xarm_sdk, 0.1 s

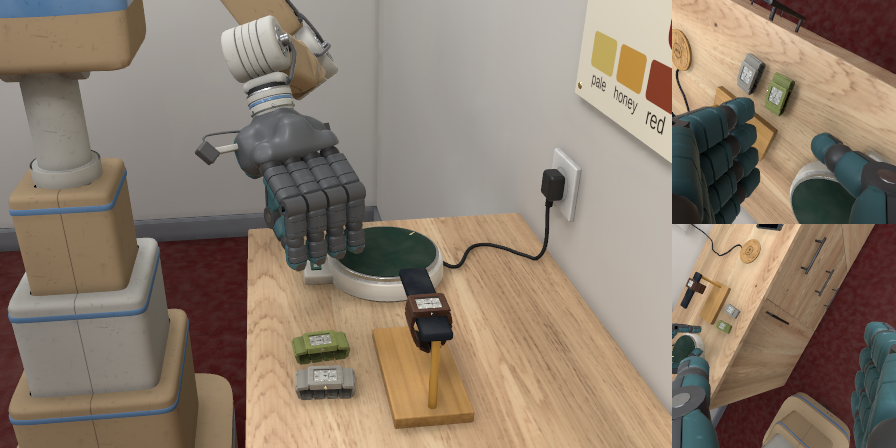R 644 19 302, 22 57 -79, 47 -77 -43, 156, tips 0 -96 181, 43 93 184, 14 93 184, -14 93 184, -43 93 184. L 480 430 116, 47 20 -86, -76 -39 -51, 57, tips 0 43 180, 43 -40 184, 14 -40 184, -14 -40 184, -43 -40 184. Camera 1292 388 568, -88 8 -46, 10 99 -2
right.set_servo_cartesian([643.6, 19.3, 301.6, -151.3, -26.1, 17.6])
right.set_gripper_position(850)
right.move_thumb(0.0, -95.8, 180.6)
right.move_index(42.7, 92.8, 183.7)
right.move_middle(14.2, 92.8, 183.7)
right.move_ring(-14.2, 92.8, 183.7)
right.move_little(-42.7, 92.8, 183.7)
left.set_servo_cartesian([480.4, 430.5, 115.9, -149.0, -1.7, -63.8])
left.set_gripper_position(312)
left.move_thumb(0.0, 43.1, 180.1)
left.move_index(42.7, -40.0, 183.5)
left.move_middle(14.2, -40.0, 183.5)
left.move_ring(-14.2, -40.0, 183.5)
left.move_little(-42.7, -40.0, 183.5)

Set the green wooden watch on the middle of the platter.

right.set_servo_cartesian([643.7, 19.0, 301.6, -151.2, -26.2, 17.7])
left.set_servo_cartesian([509.9, 427.3, 99.5, -153.9, 0.2, -75.3])
left.set_gripper_position(252)
left.move_thumb(0.0, 31.1, 178.1)
left.move_index(42.7, -34.0, 182.5)
left.move_middle(14.2, -34.0, 182.5)
left.move_ring(-14.2, -34.0, 182.5)
left.move_little(-42.7, -34.0, 182.5)
